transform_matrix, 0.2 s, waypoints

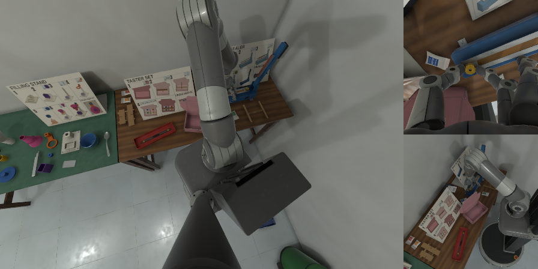R 463 -320 103, 0 0 -100, -66 -75 0, 22, tips 0 -24 176, 30 104 172, 0 21 177, -30 104 172. Camera -11 128 913, 31 -18 -93, -51 -86 0
matrix: 0.748 -0.663 0.003 0.463 -0.663 -0.748 0.001 -0.320 0.001 -0.003 -1.000 0.103; gripper: 0.022; thumb: 0.000 -0.024 0.176; index: 0.030 0.104 0.172; middle: 0.000 0.021 0.177; ring: -0.030 0.104 0.172

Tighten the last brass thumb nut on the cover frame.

matrix: 0.351 -0.936 -0.003 0.461 -0.936 -0.351 0.007 -0.319 -0.007 0.000 -1.000 0.103; gripper: 0.007; thumb: 0.000 -0.019 0.174; index: 0.030 0.103 0.172; middle: 0.000 0.014 0.175
